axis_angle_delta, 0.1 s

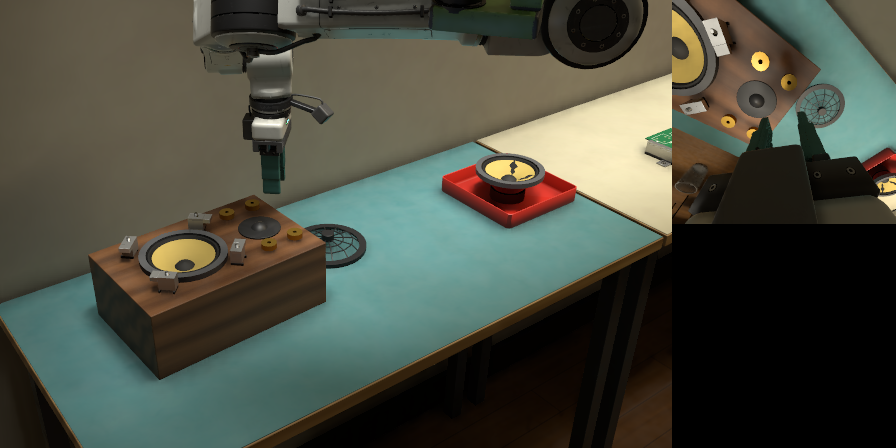R 786 -200 990, 0 0 -100, 19 -98 0, 38. Base. Camera 330 966 1650, 25 -82 -51, -96 -29 0

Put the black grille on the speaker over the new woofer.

position: -2.8 -5.0 0.0; rotation: -0.91 0.37 0.16 0.1
base: 0.0 0.0 0.0
